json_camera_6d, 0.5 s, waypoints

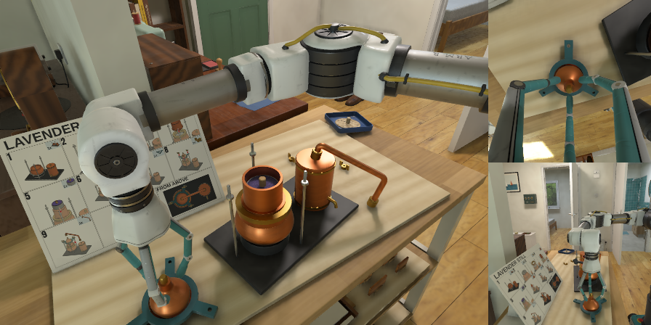R -141 216 550, 7 81 58, 95 13 -30, 44, tips 0 -28 200, 25 14 199, -24 14 199. Base. Camera 1329, -7 -81 -58
{"arm": {"position": [-0.141, 0.216, 0.550], "rotation": [0.314, -0.573, 0.757, 0.947, 0.128, -0.296], "gripper": 0.044, "thumb": [0.000, -0.028, 0.200], "index": [0.025, 0.014, 0.199], "middle": [-0.024, 0.014, 0.199]}, "base": [0.000, 0.000, 0.000]}

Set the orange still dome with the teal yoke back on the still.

{"arm": {"position": [-0.141, 0.216, 0.550], "rotation": [0.314, -0.573, 0.757, 0.947, 0.129, -0.295], "gripper": 0.018, "thumb": [0.000, -0.012, 0.200], "index": [0.013, 0.007, 0.199], "middle": [-0.013, 0.007, 0.199]}, "base": [0.000, 0.000, 0.000]}
